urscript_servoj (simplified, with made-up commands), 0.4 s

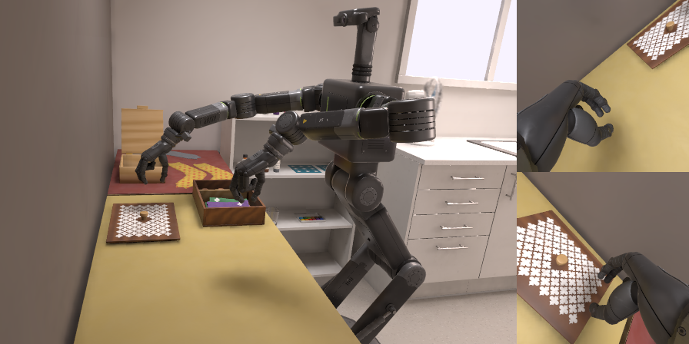R joints 79 23 -90 58 67 -47 28, 670 -139 121, 0 0 -100, 97 26 0, 44, tips 15 17 124, 23 77 125, 6 76 125, -10 40 66, -21 39 60. L joints 111 69 -120 126 55 -59 68, 435 278 203, 0 0 -100, -100 1 0, 18, tips 15 -30 124, 24 -63 125, 7 -64 125, -10 -40 66, -21 -39 60. Torso joints 347. Base. Camera 704 1310 587, -26 -92 -28, -96 25 7
right: servoj([1.3818, 0.4083, -1.5645, 1.0078, 1.1660, -0.8165, 0.4828])
right: rq_move(137)
right: set_thumb([0.015, 0.017, 0.124])
right: set_index([0.023, 0.077, 0.125])
right: set_middle([0.006, 0.076, 0.125])
right: set_ring([-0.010, 0.040, 0.066])
right: set_little([-0.021, 0.039, 0.060])
left: servoj([1.9408, 1.2037, -2.0932, 2.1938, 0.9525, -1.0264, 1.1907])
left: rq_move(206)
left: set_thumb([0.015, -0.030, 0.124])
left: set_index([0.024, -0.063, 0.125])
left: set_middle([0.007, -0.064, 0.125])
left: set_ring([-0.010, -0.040, 0.066])
left: set_little([-0.021, -0.039, 0.060])
set_torso([0.347])
set_base([0.000, 0.000, 0.0000])

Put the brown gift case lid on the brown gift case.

right: servoj([1.3832, 0.3976, -1.5662, 0.9992, 1.1637, -0.8200, 0.4852])
right: set_middle([0.006, 0.077, 0.125])
left: servoj([1.9384, 1.2117, -2.0957, 2.1861, 0.9546, -1.0148, 1.1790])
left: rq_move(207)
left: set_middle([0.006, -0.064, 0.125])
left: set_little([-0.021, -0.039, 0.059])
set_base([0.016, 0.050, -0.0002])
